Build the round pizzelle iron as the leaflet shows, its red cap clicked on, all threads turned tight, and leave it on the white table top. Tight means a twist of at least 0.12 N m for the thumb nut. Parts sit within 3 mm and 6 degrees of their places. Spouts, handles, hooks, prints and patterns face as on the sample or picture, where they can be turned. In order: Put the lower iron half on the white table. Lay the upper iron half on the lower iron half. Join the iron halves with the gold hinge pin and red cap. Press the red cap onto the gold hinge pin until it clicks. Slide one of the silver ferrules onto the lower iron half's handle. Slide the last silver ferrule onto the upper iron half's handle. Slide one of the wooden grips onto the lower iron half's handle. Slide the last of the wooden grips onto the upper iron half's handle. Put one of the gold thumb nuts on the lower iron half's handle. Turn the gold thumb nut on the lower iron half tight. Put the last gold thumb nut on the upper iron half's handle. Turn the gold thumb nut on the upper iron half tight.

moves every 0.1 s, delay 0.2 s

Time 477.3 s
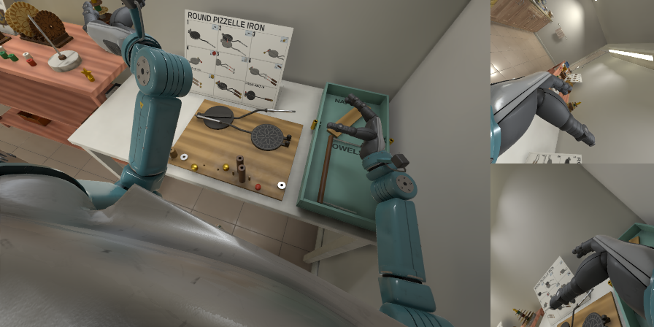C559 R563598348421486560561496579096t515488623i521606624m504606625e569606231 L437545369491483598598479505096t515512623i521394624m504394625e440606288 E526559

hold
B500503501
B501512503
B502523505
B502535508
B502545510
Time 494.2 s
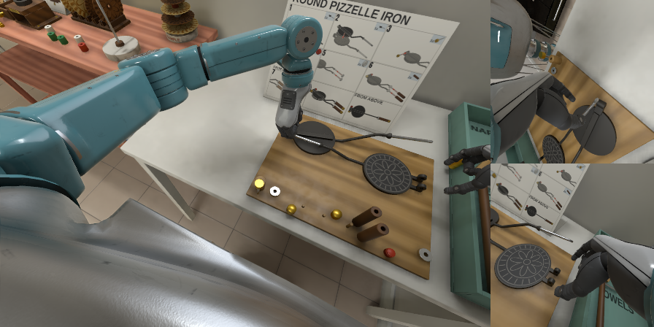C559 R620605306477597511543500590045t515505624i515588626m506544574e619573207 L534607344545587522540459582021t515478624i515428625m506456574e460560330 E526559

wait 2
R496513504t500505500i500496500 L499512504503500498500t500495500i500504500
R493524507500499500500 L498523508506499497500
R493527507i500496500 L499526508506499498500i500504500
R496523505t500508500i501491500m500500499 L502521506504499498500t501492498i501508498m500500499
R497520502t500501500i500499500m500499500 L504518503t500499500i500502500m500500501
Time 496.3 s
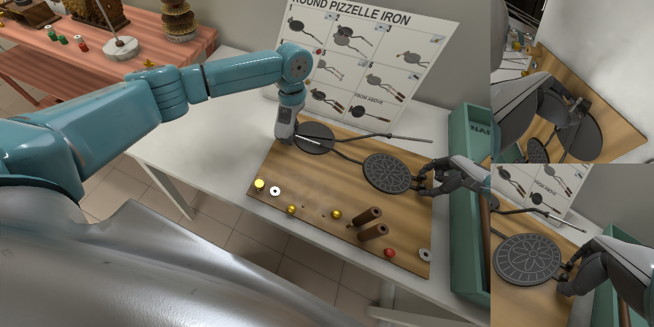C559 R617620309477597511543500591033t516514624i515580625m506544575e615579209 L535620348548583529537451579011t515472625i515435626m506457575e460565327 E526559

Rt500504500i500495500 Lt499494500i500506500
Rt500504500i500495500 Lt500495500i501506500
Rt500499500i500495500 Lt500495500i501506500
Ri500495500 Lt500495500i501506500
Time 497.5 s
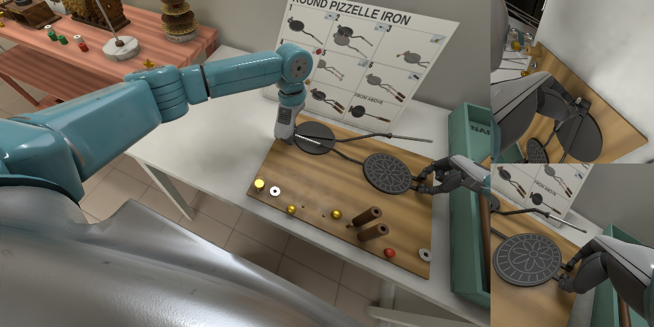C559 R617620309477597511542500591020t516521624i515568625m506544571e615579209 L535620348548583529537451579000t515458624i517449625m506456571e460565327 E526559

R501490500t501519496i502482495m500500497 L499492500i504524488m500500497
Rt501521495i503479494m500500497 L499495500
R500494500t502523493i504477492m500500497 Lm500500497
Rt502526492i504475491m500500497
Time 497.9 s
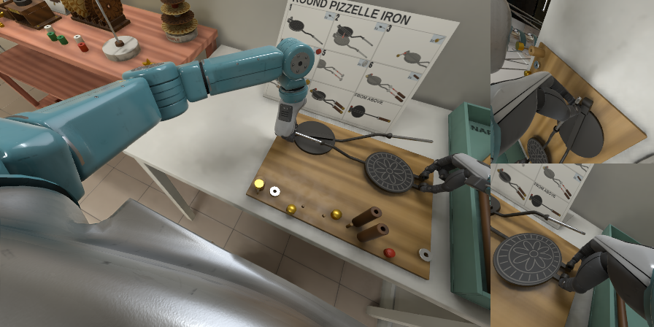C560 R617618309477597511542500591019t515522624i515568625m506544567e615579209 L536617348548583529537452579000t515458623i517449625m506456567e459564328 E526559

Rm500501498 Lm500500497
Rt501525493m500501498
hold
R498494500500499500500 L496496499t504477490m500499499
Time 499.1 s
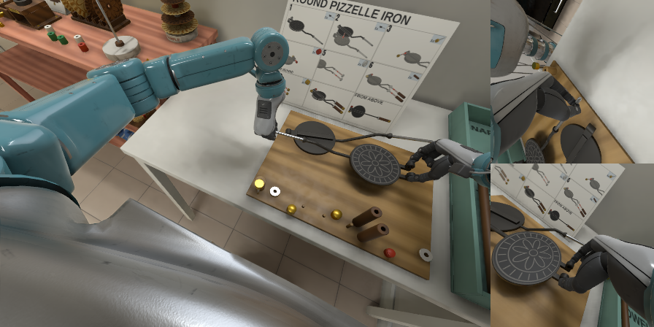C560 R603611313481598507532500595019t516522624i517568625m506545563e615579215 L518611342539587530528458586000t515458624i517449625m506455563e444564329 E526559

R475498516499489495500 L466500483493489505500
R476497516499489495500 L469499484493489504500
R477497515499489495500 L471500484493488504500
R483498512500492496500i502476492 L477500487495491503500
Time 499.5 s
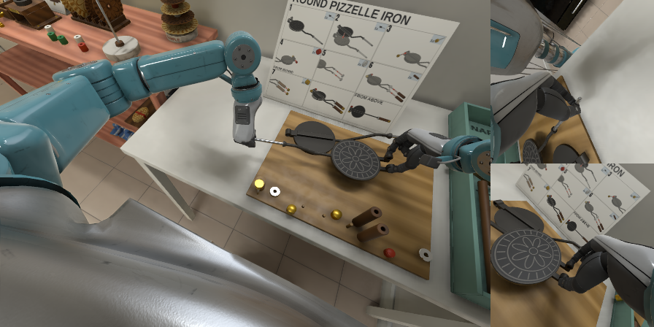C560 R592610320486599502517500599019t517522624i517568625m506545563e612580224 L503611335529592527516467593000t515458624i517448625m506455563e431564328 E526559

R492499506500496498500 L488500493497496502500
hold
R503498500
hold
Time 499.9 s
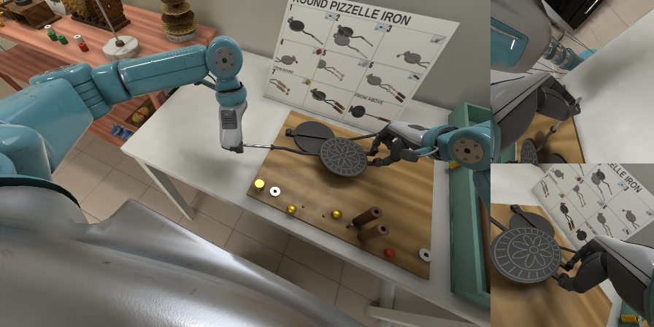C560 R586610324491600500507500600019t517522624i516568625m506545563e609580231 L496611331524594525507472596000t514458624i517448625m506455563e423564325 E526559

B501500501
B505505510
B514513527
B523522544
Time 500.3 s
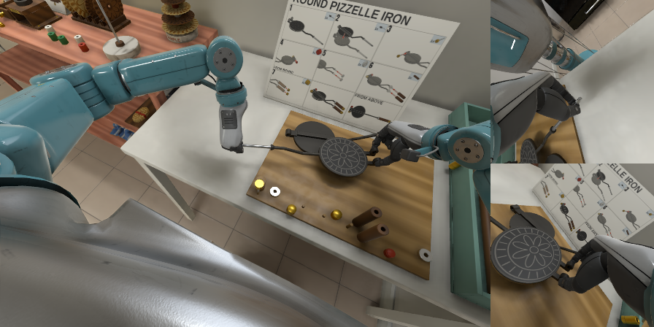C559 R586610324491600501507500600019t517522624i516568625m506545563e609580231 L496611331523594525507473596000t514458624i517448625m506455563e423564326 E526559

B529529555
B531531559
B529529556
B524524547
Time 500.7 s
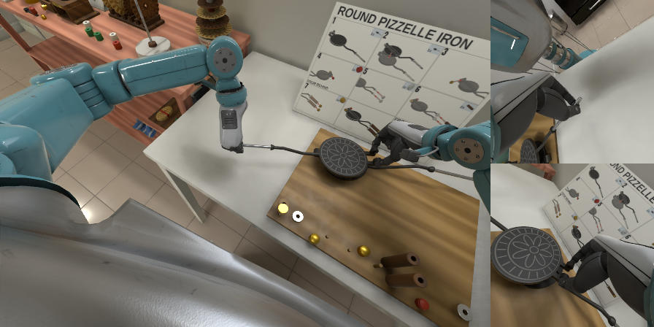C560 R586610324490600500507500600019t517522624i516568625m506545563e610580226 L496611331523594525507473596000t514458624i517448625m506455563e426564324 E526559

L499499498 B516516532
B507507514
hold
hold
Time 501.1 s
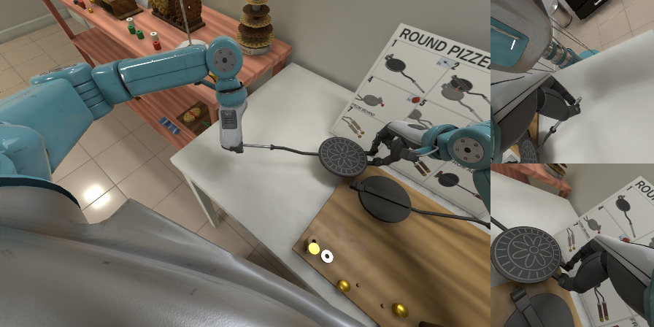C560 R586610324491600500507501600019t517522624i516568625m506545563e609580231 L496611331524594525507473596000t514458624i517448625m506455563e423564325 E526559

hold
hold
Lt506477490
hold
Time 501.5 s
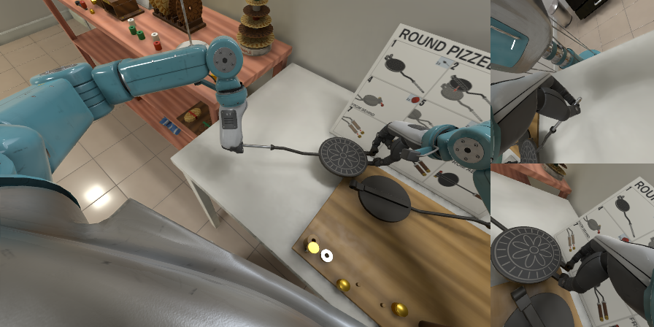C560 R586610324491600500507500600019t517522624i516568625m506545563e609580231 L496611331523594525507473596000t514458624i517448625m506455563e423564325 E526559

hold
hold
R495497504500498499500 L495500496498497501500
R489497508500495497500 L489499491496494502500
R483498514500491495500 L482499485494490503500
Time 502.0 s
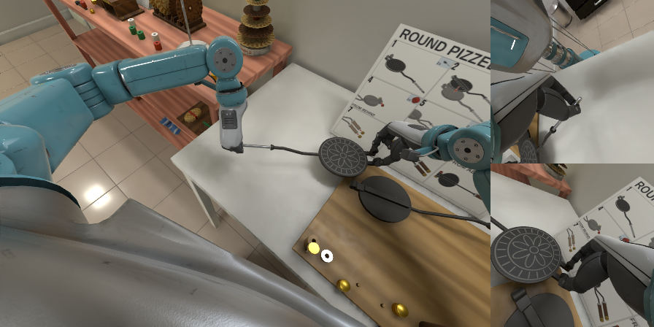C560 R586610324491600500507500600019t517522624i516568625m506545563e609580232 L496611331523594525507473596000t515458624i517448625m506455563e423564325 E526559

R478498518500489494500 L479499481493488503500
R475497520501488494500 L478500479491487503500
R474497521501487494500 L478500479490486503500
R474498521501487494500 L480499479490486503500
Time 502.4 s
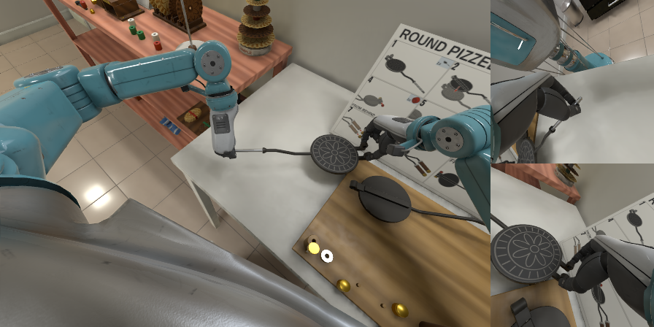C560 R579610329497600499495501600019t516522624i516568625m506545563e605580239 L490611325517596521495480598000t515458624i517448625m506455563e416564323 E526559

R473498521502487494500 L481499480491487502500
R472498520503486494500 L482500480490487502500
R472498520503486494500 L483500480490486501500
R472499520503487494500 L485501480490486501500
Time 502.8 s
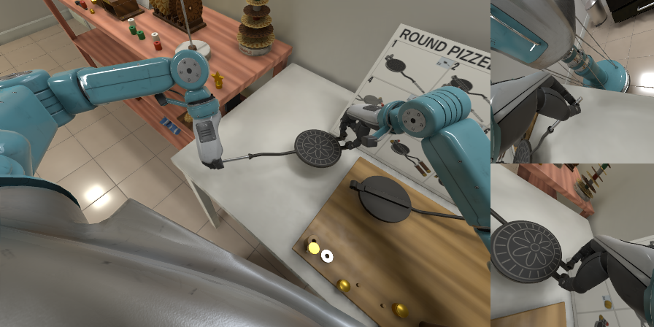C560 R568610338505600501476501597019t516522624i516568625m506545563e599578249 L481611316511599510476492597000t515458624i517448625m506455563e406562318 E526559

R471499520503487494500 L486502480490487500500
R470501519503487494500 L487503481489487500500
R470503519504486494500 L489504481489487499500
R470507518505487494500 L490508482489487498500
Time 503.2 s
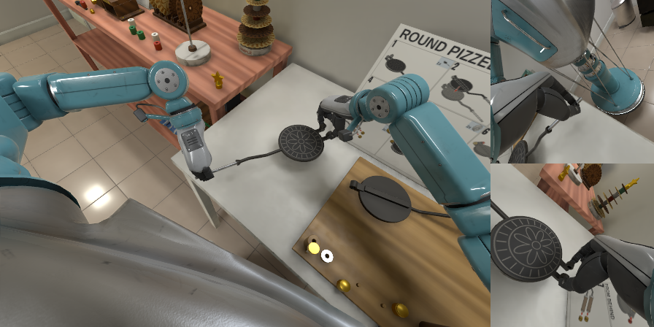C560 R556611346513599506457500590019t516522624i516568625m506545563e591575258 L475612308509600499457505590000t515457623i517448625m506455563e397559312 E526559

R472510516505488494500 L491513483490488498500
R481518511503492496500 L494520488493492499500
R491523507502496499500 L496524493497496499500
R498519503501498500500 L498520496
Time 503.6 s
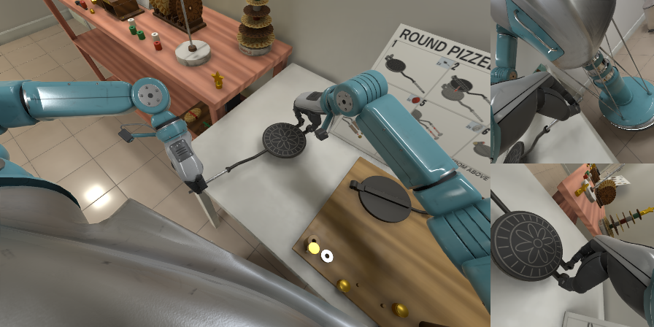C560 R543614354519597514440500580019t516522624i516568625m506545563e581574265 L471615300512598486441518579000t515457623i517448625m506455563e390555306 E526559

R500510501 L498512497
R502503501 L498508498
R502502501 L499506498
hold
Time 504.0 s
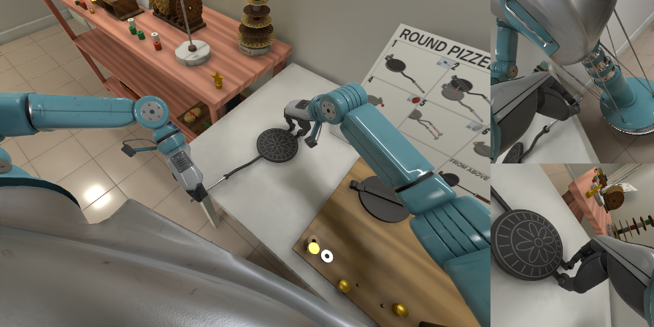C560 R540622356520597516436500577019t517522624i516568625m506545563e577575266 L470623299514598484438521576000t515457623i517448625m506455563e389557304 E526559

R503502500 L499502499
hold
hold
R500498500500500500500 L500500500500500500500t506480491i505525487
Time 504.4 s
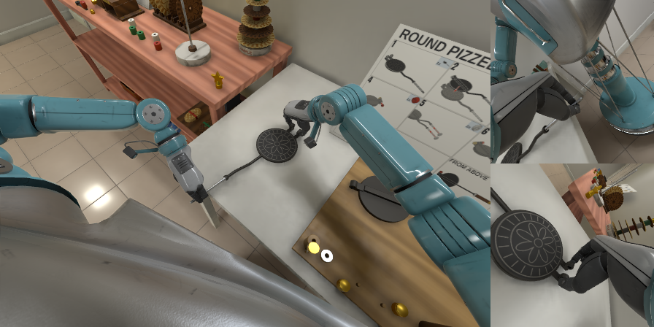C559 R539622356519597517436499577019t517522624i516567625m506545563e577576266 L470624299514598484438521576000t515457623i517448625m506455563e390558305 E526559

hold
hold
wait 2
R500498500500500500500
Lt505480491
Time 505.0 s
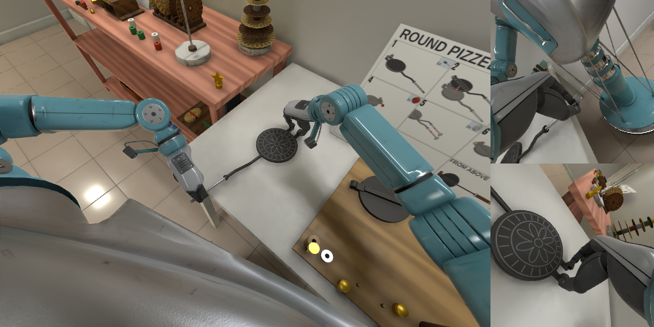C560 R539622356519597517436499577019t516522624i516567625m506545563e577576266 L470624299514598484438521576000t516457623i517449625m506455563e390558304 E526559

Lt505481491i505523488
Lt505481490
R500500500t501519495i502482495 Lt504486493i504516492
R502502500500501500500t500507499i500494499 L499500499t501497498i501503499
R504503499499502499500t500499500i500501500 L499500498t499504500i500495502
R504504499499502499500t500499500i500501500 Lt500505500i500494502
Rt500498500i500501500 L499501499t500505500i500495501
R502503499t500498500i500502500 Li500496500
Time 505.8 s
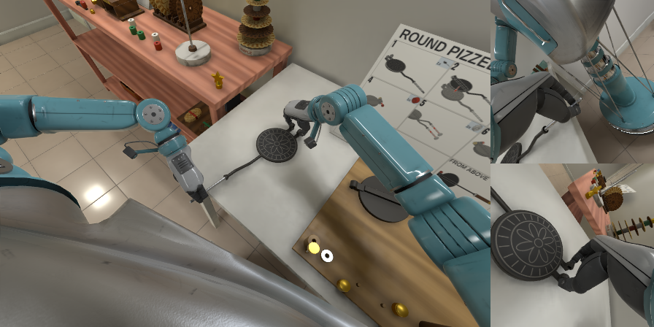C559 R540622356520597517436499577021t516521625i516569625m506545563e577576266 L470624299514598484438521576000t515459623i517447626m506455563e390558305 E526559

Rt500495500i500506500m500500502 Lt500508501i499491500m500502503
Rt500489500i500514500m500499506 Lt500512501i498486500m500501507
Rt499491500i499518500m500498507 Lm500499506
Ri499511500m500499507 Li499493500m500500503
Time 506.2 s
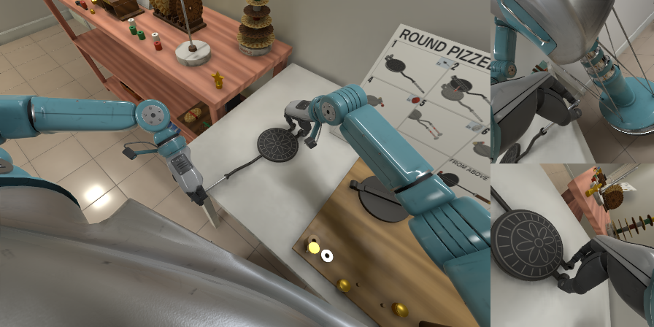C559 R540622356520596517437500578025t516518625i516571625m506545563e577576266 L470624299514598484438521576002t515465623i517440626m506456564e389558304 E526559

Ri499502500m500500506 Li500497500m500500502
Ri500498500 Lm500500502
Lt500500501m500500502
Lm500500502
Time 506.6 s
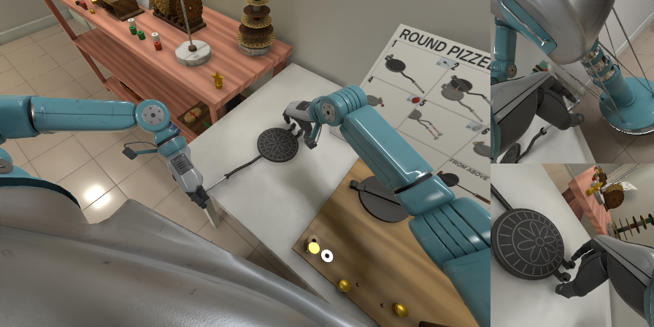C559 R540623356520597516437500578041t515509625i515586625m506543572e577576266 L470624299514598484438521576018t515475624i515429626m506456570e389558304 E526559

L500499500m500500502
R500499500 L500498500m500500502
R500498500 L500498500m500500502
R500496500 L500497500
R500495500 L500495501
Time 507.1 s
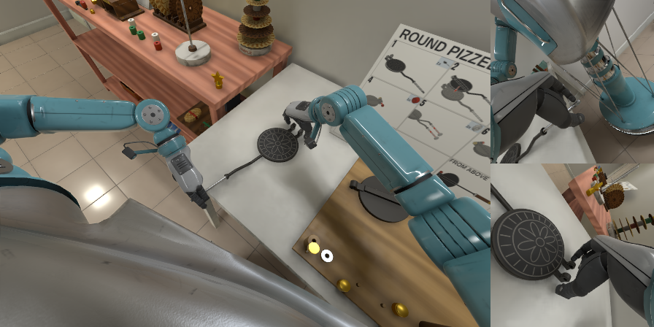C559 R540623356520597516437500578040t515509625i515585625m506543574e577576266 L470624299514598484438521576018t515475625i515428626m506456573e389557304 E526559

R499491499 L499491502
R499486499 L499486502
R499481499 L498482502
R499478499 L498479502
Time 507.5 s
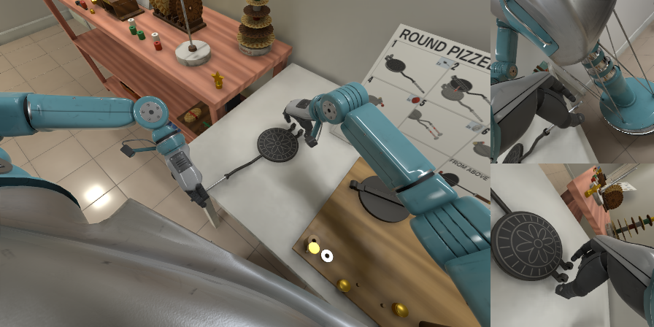C559 R540620356520597516437500578040t515509625i515585625m506543574e578575266 L470622299514598484438521576018t515475625i515428626m506456574e389556304 E526559

R498479499 L498480502
R499483499 L499482502
R499490500 L499490501
hold
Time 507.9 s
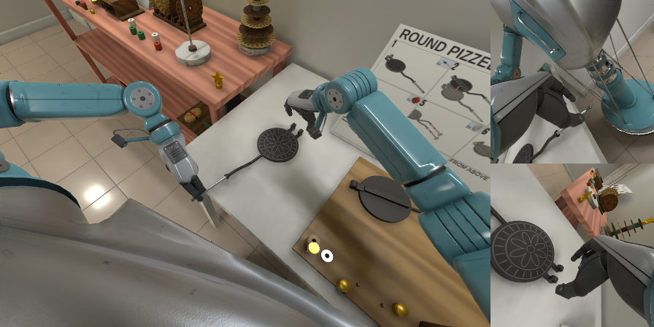C559 R539611355520597516437500578040t515509625i515585625m506543574e580572267 L469613300514598485438521576018t515475625i515428626m506456574e387551304 E526559

hold
R500500500 L500500500
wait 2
R510499491499495498500t500505500i500494500 L511500502496495501500t501505500i500495500
R520497481498489495500t500510500i500489500 L524499503493488501500t501509500i500490500
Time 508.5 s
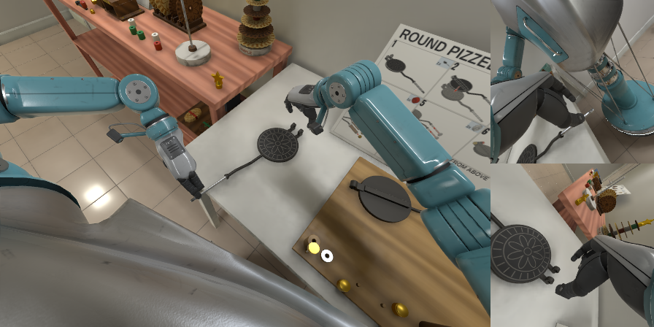C559 R539609355520597516437500578040t515509625i515585625m506543574e580572267 L469611300514598484438521576018t515475625i515428626m506456574e387551304 E526559

R531497472497484493500t500511500i500489500 L535499505491481501500t500508500
R536496466496481492500t500508500i500495500 L541499506489477502500i500496500
R539495464495480491500t500502500i500497500 L544499506487476502500
R539495464495479491500t500498500i500499500 L545498505488476501500i500501500
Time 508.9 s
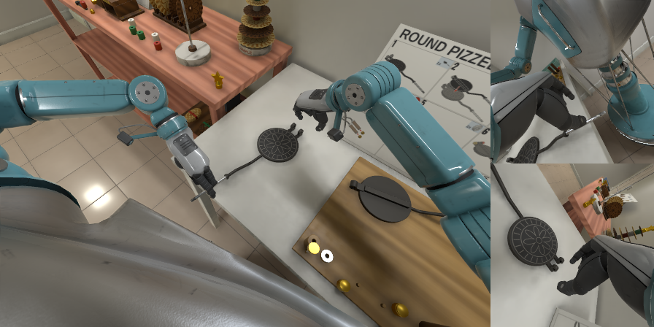C559 R547608348524596517427506568027t515517625i515575625m506543574e588572263 L478611301515596478427526563029t515482625i515419626m506456574e390556306 E526559

R539495464495479491500t500505499i500492499 L545498505488475501500i500502499
R540495463495479491500t500502500i500499500 L545499506488475501500e518514509
R540495463495479491500t500507499i500494499 L544499506488475501500
R540495463495479491500t500499500i500503500 L544499505488475501500
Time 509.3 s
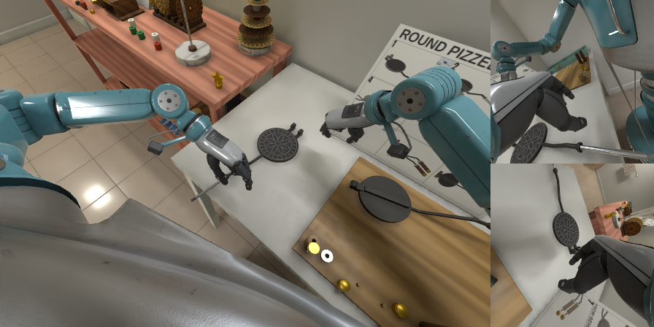C559 R564606333531593520412520543023t515520624i515571625m506543574e602569254 L497610303522592467410532528031t515484625i515420626m506456574e398565309 E526559

R540495463495479490500 L544499505488475502500i500501500
R540495463495479490500 L544499505488476502500
R540496463495479491500 L544499505488476501500
R540496463495479491500e520484471 L544499504488475501500
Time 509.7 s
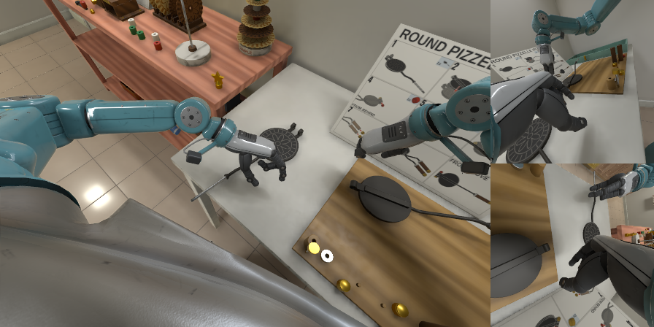C559 R581604318537590525407535513020t515522624i515571625m506543574e614564242 L516609305533586461406531489030t515484625i515421626m506456574e407570314 E526559

R540495463495479491500 L544499504488475501500
R540495464495479490500 L544499505488474501500
R539496464495480490500 L544499506488474502500
R539496463495480491500 L544499506488474502500
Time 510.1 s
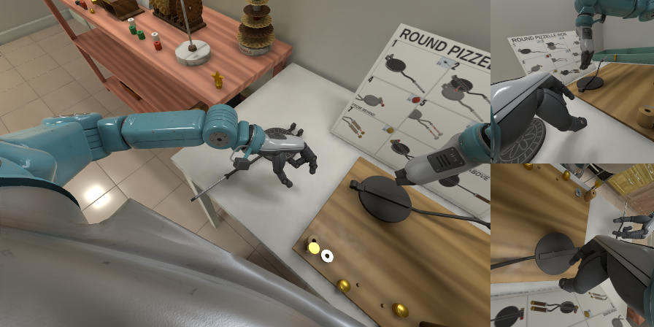C559 R598602302540586532413547482021t515521624i515572625m506543574e622558229 L535608307546579459416524452030t515484625i515422626m506456574e420582312 E526559

R540495463495479491500 L544500505488474502500
R539495464496480491500 L543500504489475502500
R531496471497484493500 L535500503491480502500
R522498479497488494500 L525500503494485502500
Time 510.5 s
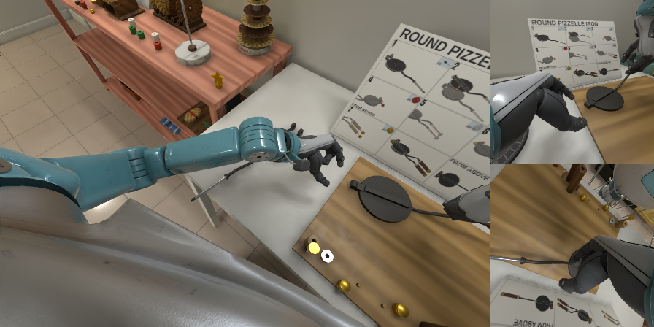C559 R615600287541583539430556455021t515521624i515572625m506543574e627552215 L555607310558573464439510422030t515484625i515422626m506456574e442597302 E526559

R512499489498493497500 L513501502497492501500
R504500497499498499500 L504501501499497500500
hold
hold
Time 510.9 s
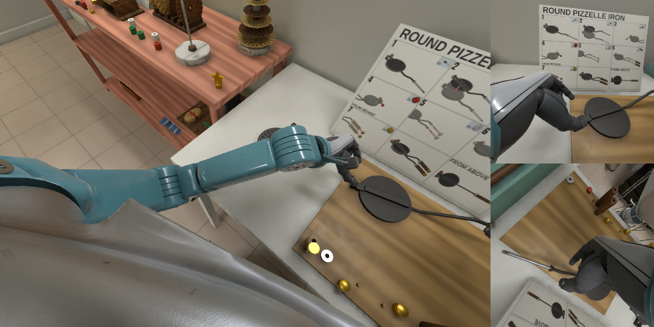C559 R625599277540581543445559441021t515521624i515572625m506543574e628549206 L566607311564571470457500410030t515484625i515422626m506456574e457601295 E526559

hold
hold
hold
R504512502t500505500i500496500 L504513498500501500500t500495500i500505500
R508524505500501500500 L508525497
